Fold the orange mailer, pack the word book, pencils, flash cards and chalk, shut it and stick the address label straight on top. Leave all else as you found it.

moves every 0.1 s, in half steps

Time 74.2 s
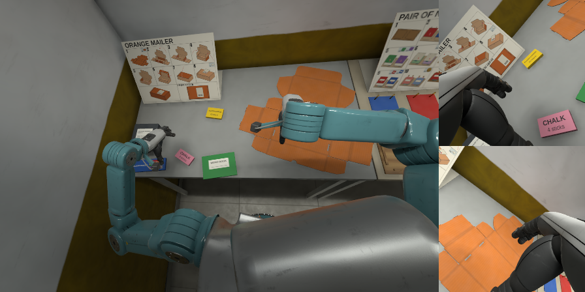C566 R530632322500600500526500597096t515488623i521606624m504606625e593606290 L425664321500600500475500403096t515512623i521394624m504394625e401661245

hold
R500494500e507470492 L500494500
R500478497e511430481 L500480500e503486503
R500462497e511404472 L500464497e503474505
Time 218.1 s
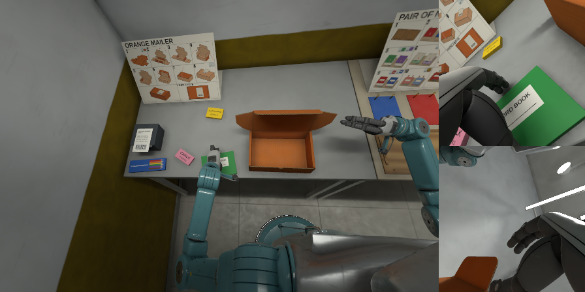C566 R579647326407511536474414457056t515511624i521582625m504582625e643676255 L469704314500600501513501401096t515521618i521385619m504385620e455669220

hold
hold
Li500503502m500501501
Lt500494503i500508505m500507504
Lt500489506i500513506m500512505
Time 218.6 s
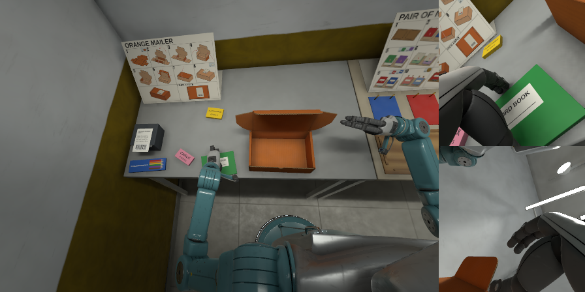C566 R579647326407510536474414457056t514511624i521582625m504582625e643676255 L469704314500600502513502401096t515520619i521388621m504385621e455669220

Li500515504m500514504
Lt500489504i500512502m500514503
Lt500499500i500497499m500512501
hold
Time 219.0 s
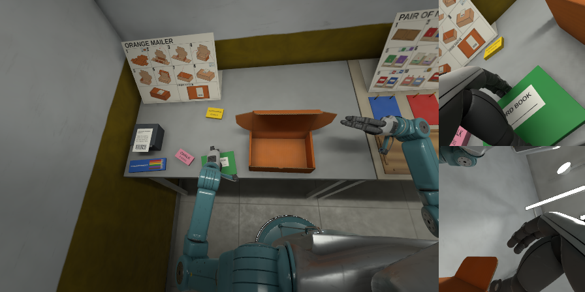C566 R579647326407510536474414457056t514511624i521582625m504582625e643676255 L469704314499600503513503401096t515514622i521396624m504395624e455669219

Lm500511501
Lt500494502i500510502m500503501
Lt500488504i500514503m500504502
Lt500484505i500514503m500505502
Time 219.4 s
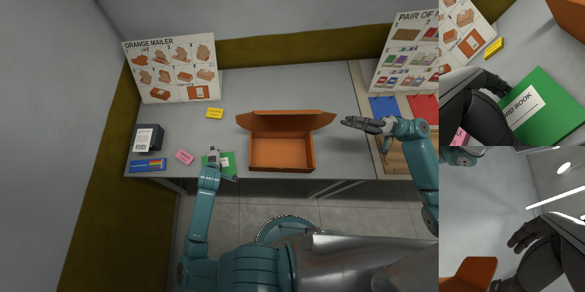C566 R579647326407510536474414457056t515511624i521582625m504582625e643676255 L469703314499600503513503401096t515515622i521398625m504397624e455669219

Li499511502m500506501
Lt501484504m500507501
L501502498
L501492498
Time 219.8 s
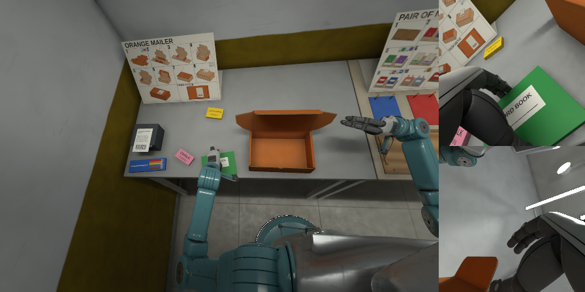C566 R579647326407511536474414457056t515511624i521582625m504582625e643676255 L469703314499600502513502401096t515513623i521398625m504397625e455669220

L500472500
L500452500
L500458500
L500480500
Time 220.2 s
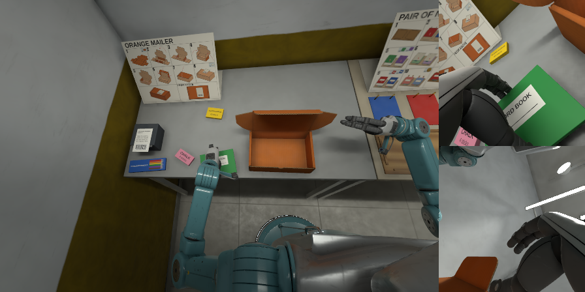C566 R579647326407510536474414457056t514511624i521582625m504582625e643676255 L469696314499600502513502401096t515514623i521398625m504398625e453667222

hold
L500500500
hold
L502490501500502500500t499484504i500511502m500505501
L512458505500506500500
L528430511500512500500
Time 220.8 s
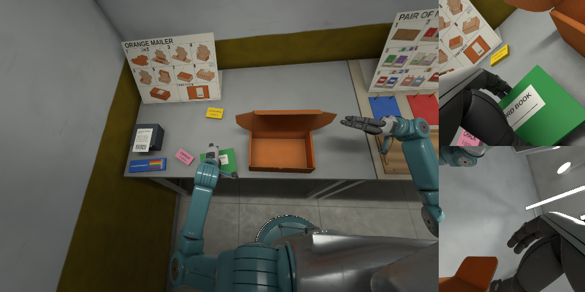C566 R579647326407511536474414457056t514511624i521582625m504582625e643676255 L470692314500600502511502401096t515514622i521399625m504398625e451666224

L548424518500518500500
L568436519500520500500
L586462516500516500500
L597484513500510500500
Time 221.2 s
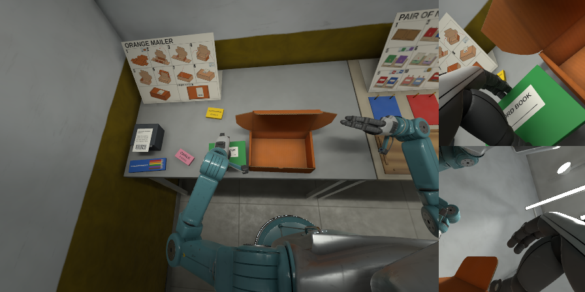C566 R579647326407511536474414457056t514511624i521582625m504582625e643676255 L483679318499600502499502400096t515514622i521399625m504398626e449664238

L601496511501506498500
L603500510501504498500
L603502510500504500500
L604502508498504499500
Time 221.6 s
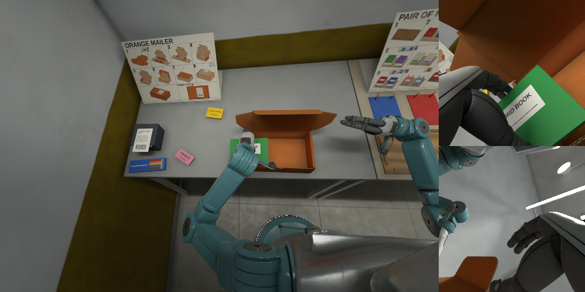C566 R579647326407511536474414457056t514511624i521582625m504582625e643676255 L502679320500600502496502400096t515514622i521399625m504398626e460670251

L604502508500504497500
L603502510501504498500
L603502510500504500500
L591502508
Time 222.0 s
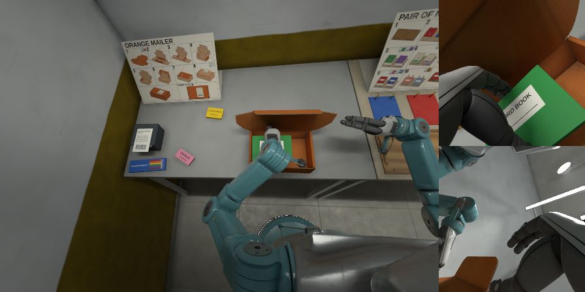C566 R579647326407511536474414457056t515511624i521582625m504582625e643676255 L527680322500600502493502400096t515514622i521399625m504398626e476674263

L553500503
L516498500501502498500
hold
hold
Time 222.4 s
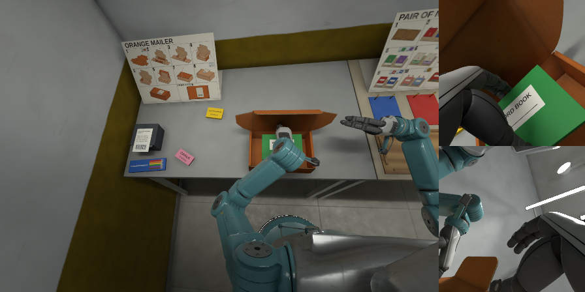C566 R579647326407511536474414457056t515511624i521582625m504582625e643676255 L534680322500600502492502400096t515514622i521399625m504398626e482674265

L500538500
L500576500
L498590499t501483504m500504500
L500580500
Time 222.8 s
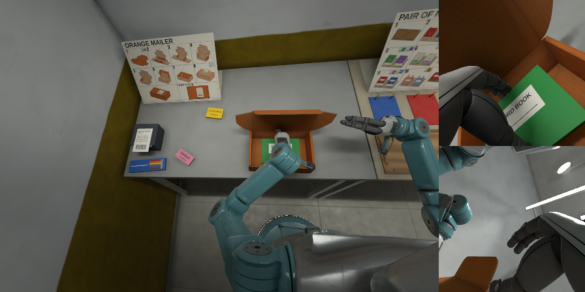C566 R579647326407511536474414457056t515511624i521582625m504582625e643676255 L534690322500600502492502400096t515514622i521399625m504398626e479677258

L500562500
L500542500
L498522499
Lt500488503i500509502m500504500
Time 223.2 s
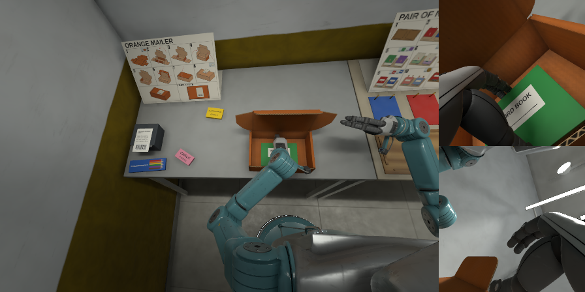C566 R579647326407511536474414457056t514511624i521582625m504582625e643676255 L534702322500600502492502400096t515513623i521398625m504397625e478678253

Lt500496501i500503501m500501500
Lt500501500i500499500m500499500
Lt500501499i500499500m500498500
Lt500501499i500498500m500498500
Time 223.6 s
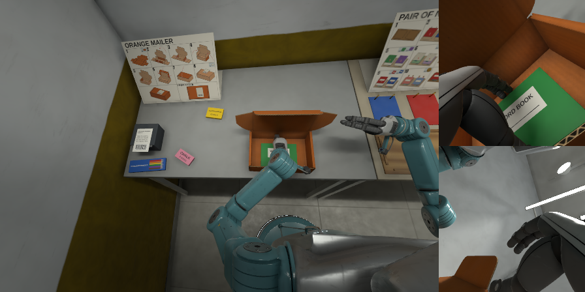C566 R579647326407511536474414457056t514511624i521582625m504582625e643676255 L534702322500600502492502400096t515515622i521397624m504396625e478678253

Lt500502498m500497500
Lt500505497i500494498m500493498
Lt500504498i500494497m500494498
L500492500t500501500
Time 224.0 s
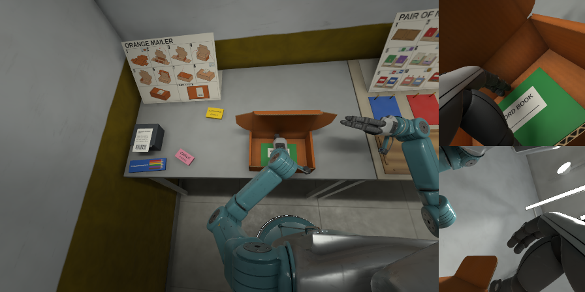C566 R579647326407511536474414457056t514511624i521582625m504582625e643676255 L534702322500600502492502400096t515519619i522391623m504390623e478678253

L500452500t500498501
L499410502t500498501i500504502m500503501
L483396501t500493504i500510504m500509502
L463408500499498502500t500489504i500513503m500512502
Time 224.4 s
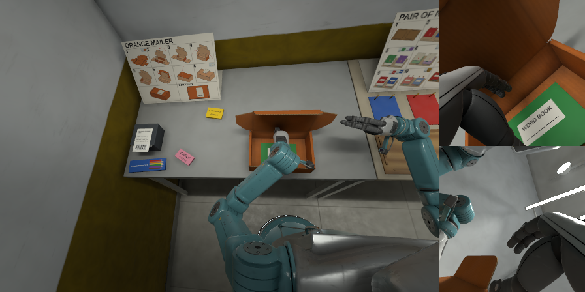C566 R579647326407510536474414457056t515511624i521582625m504582625e643676255 L533687322501600502492502400096t515516621i522393624m504393624e479676260

L428440501t500489503i500511501m500511501e457474513
L400472503499496502500t500491502i500506500m500506500e426476481
L387490503500496500500i500504500m500505500
L385494501500496500500m500504500
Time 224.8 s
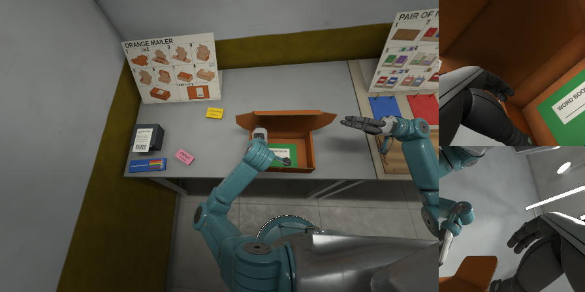C566 R579647326407511536474414457056t515511624i521582625m504582625e643676255 L511678323500600502494502400083t515503626i521406625m504404625e467671257

L385494501
L385496501500496500500t500500499
L385500498t500498499
L385502496500496500500t500497499
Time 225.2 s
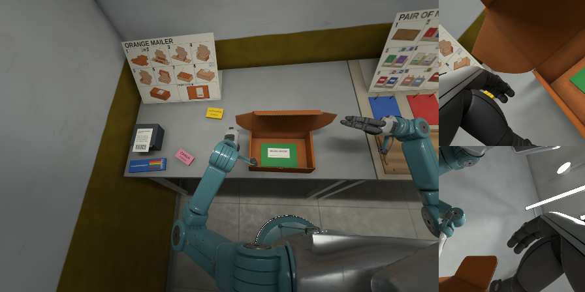C566 R579647326407510536474414457056t514511624i521582625m504582625e643676255 L486678323500600502496502400080t515502624i521407625m504407625e452665245

L386506491499496502500t500499500i500502500m500501500
L387512490499496502500t500499500i499500500m500500501e473482440
L387516487500496500500m500500501
L387516487500494500500i500499500m500499500
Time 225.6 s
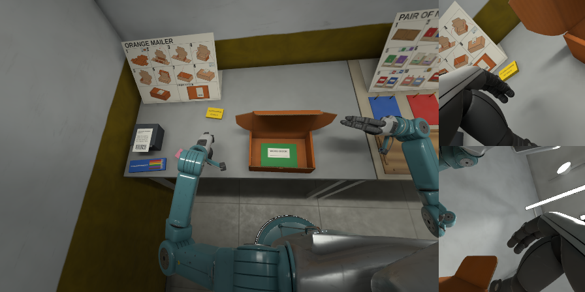C566 R579647326407511536474414457056t514511624i521582625m504582625e643676255 L462680320501600502499502400078t515500624i521407625m504407626e445660232

L387516484m500500499
L388516485500496503500
L388516485500496503500
L388518485500496500500
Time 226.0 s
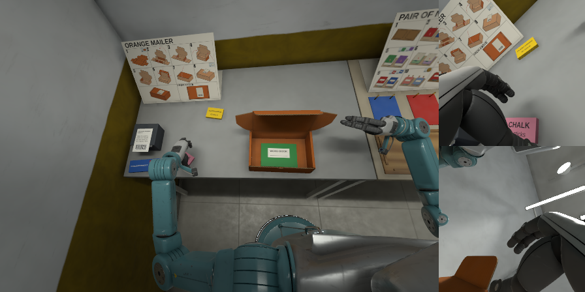C566 R579647326407511536474414457056t515511624i521582625m504582625e643676255 L438684317500600502502502400078t515500624i521407625m504407625e443657225

L389522488500496500500
L392526491
L402534497
L414540502500498503500
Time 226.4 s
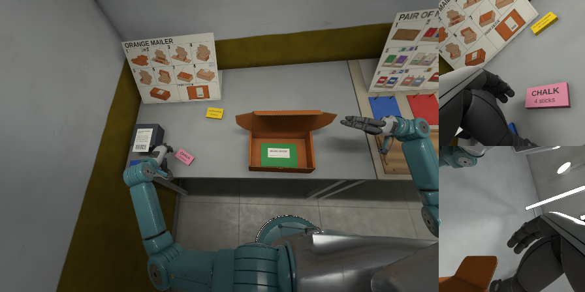C566 R579647326407511536474414457056t515511624i521582625m504582625e643676255 L416690316500600502503502400078t515500624i521407625m504407625e441654225

L419546504
L425544507
L454530505
hold
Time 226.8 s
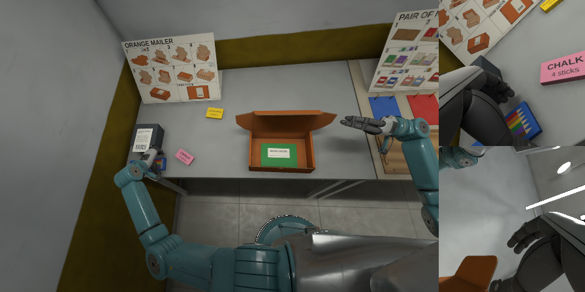C566 R579647326407511536473414457056t514511624i521582625m504582625e643676255 L404697317500600502504502400078t515500624i521407625m504407625e440653232

hold
hold
hold
L483512504
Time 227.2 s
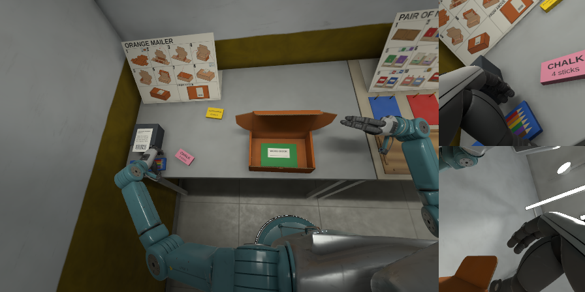C566 R579647326407511536474414457056t515511624i521582625m504582625e643676255 L404698317499600502504502400078t515500624i521407625m504407625e440653232

L471522506
L476528506
L489526504500500500500
L499518502
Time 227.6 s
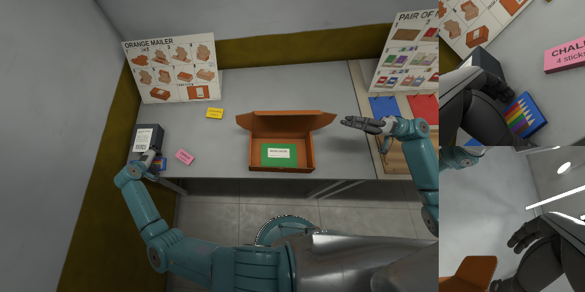C566 R579647326407511536474414457056t515511624i521582625m504582625e643676255 L399703318500600502504502400078t515500624i521407625m504407625e440653236

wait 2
Lt500499500
Lt500494500i500506500m500506500
Lt500488500i500512500m500512500
Lt500487500i500512500m500512500
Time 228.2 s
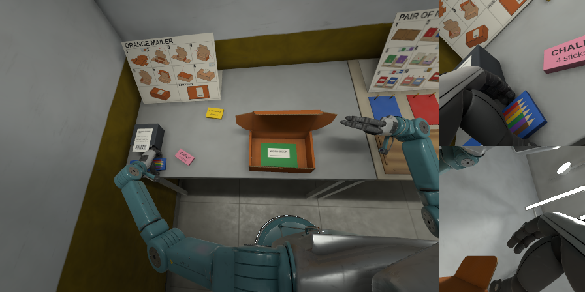C566 R579647326407510536474414457056t515511624i521582625m504582625e643676255 L399703318499600502504502400070t515498624i521413625m504412625e440653236

Lt500487500i500512500m500512500
Lt500488500i500512500m500512500
Lt500499500i500512500m500508500
Lt501493500i500501500m500499500
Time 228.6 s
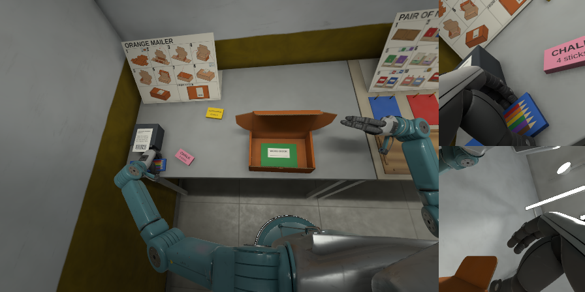C566 R579647326407510536474414457056t515511624i521582625m504582625e643676255 L399703318499600502504502400054t515492624i521424626m504423626e440653236

Lt501485499i500503499m500500499
Lt501477498i500506498m500501498
Lt501480498i499508498m500504498
Lt501480498i499512498m500507499
hold
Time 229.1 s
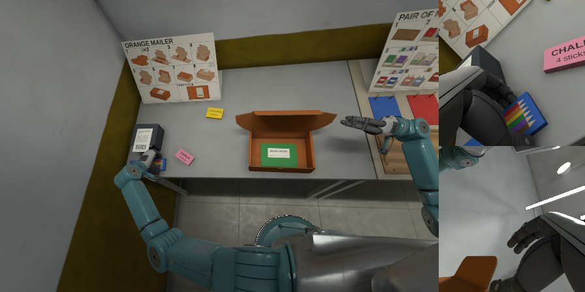C566 R579647326407510536474414457056t514511624i521582625m504582625e643676255 L399703318499600501504501400052t515490624i521423625m504422625e440653236

L500500500
L500490500
L505474497
L514458493
